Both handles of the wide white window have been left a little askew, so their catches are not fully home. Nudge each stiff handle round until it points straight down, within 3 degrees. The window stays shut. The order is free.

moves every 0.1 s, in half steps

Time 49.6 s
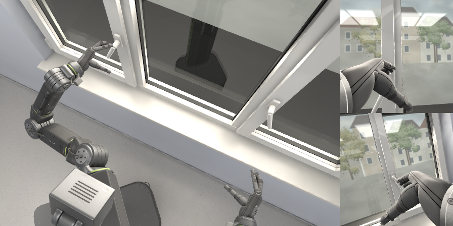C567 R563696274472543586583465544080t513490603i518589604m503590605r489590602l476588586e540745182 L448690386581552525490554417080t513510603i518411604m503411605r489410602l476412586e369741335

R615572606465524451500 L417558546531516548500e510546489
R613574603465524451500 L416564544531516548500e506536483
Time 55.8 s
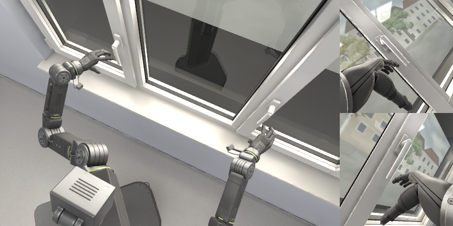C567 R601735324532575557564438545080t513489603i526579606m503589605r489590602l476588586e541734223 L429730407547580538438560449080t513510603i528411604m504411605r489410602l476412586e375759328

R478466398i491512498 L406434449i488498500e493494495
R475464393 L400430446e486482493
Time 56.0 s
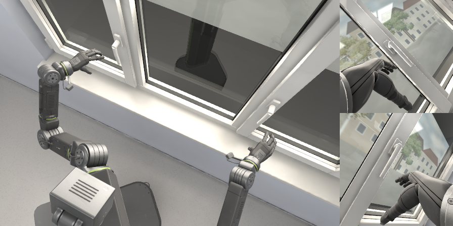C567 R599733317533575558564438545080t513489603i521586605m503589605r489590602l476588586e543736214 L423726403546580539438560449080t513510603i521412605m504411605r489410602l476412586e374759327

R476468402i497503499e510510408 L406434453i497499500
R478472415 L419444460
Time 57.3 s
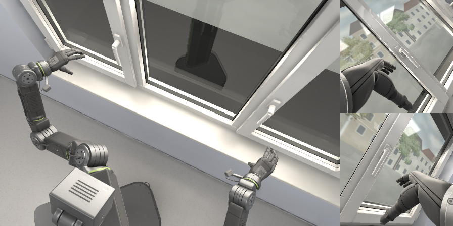C567 R595728300532575557564438545080t513489603i518589604m503589605r489590602l476588586e544737198 L407715396546580538438560449080t513510603i518411604m504411605r489410602l476412586e370754326

hold
hold
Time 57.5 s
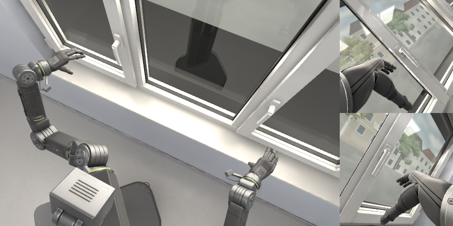C567 R595728301532575557564438545080t513489603i518589604m503589605r489590602l476588586e544737198 L407715396546580538438560449080t513510603i518411604m504411605r489410602l476412586e370754326

hold
hold
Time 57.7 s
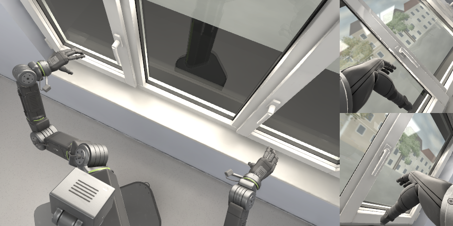C567 R595728300532575557564438545080t513489603i518589604m503589605r489590602l476588586e544737198 L407715396546580538438560449080t513510603i518411604m504411605r489410602l476412586e370754326

hold
hold
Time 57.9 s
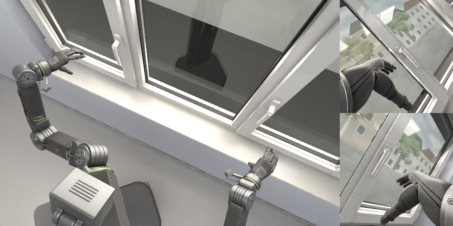C567 R595728300532575557564438545080t513489603i518589604m503589605r489590602l476588586e544737198 L407715395546580538438560449080t513510603i518411604m504411605r489410602l476412586e370754326

hold
hold
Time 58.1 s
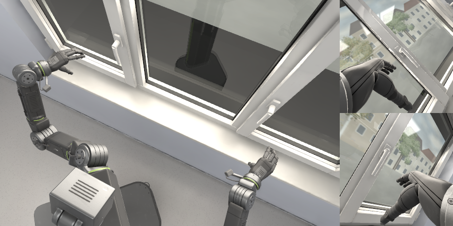C567 R595728301532575557564438545080t513489603i518589604m503589605r489590602l476588586e544737198 L407715396546580538438560449080t513510603i518411604m504411605r489410602l476412586e370754326

done
